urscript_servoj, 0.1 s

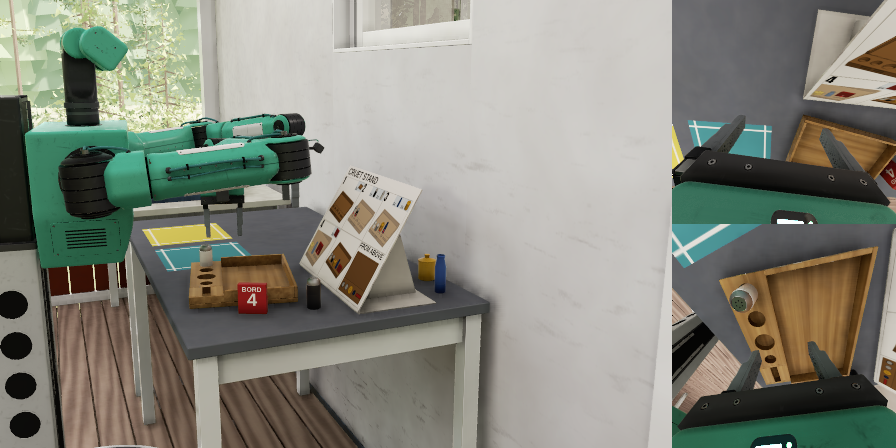R joints 95 1 -92 109 99 -98 25, 369 80 134, -2 -21 -98, 99 -11 0, 69. L joints 92 46 -83 103 93 -98 57, 580 228 182, 0 0 -100, 0 -100 0, 110. Torso joints 565. Base. Camera 155 -1697 546, 27 94 -22, 96 -28 -1
servoj([1.6562, 0.0097, -1.6029, 1.9051, 1.7254, -1.7079, 0.4331]) # right
rq_move(96) # right
servoj([1.6058, 0.8016, -1.4437, 1.7941, 1.6287, -1.7128, 0.9981]) # left
rq_move(0) # left
set_torso([0.565])
set_base([0.000, 0.000, 0.0000])

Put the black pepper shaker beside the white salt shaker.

servoj([1.6586, 0.1318, -1.6074, 1.9497, 1.7136, -1.7193, 0.3558]) # right
set_torso([0.566])
set_base([0.000, 0.000, 0.0001])
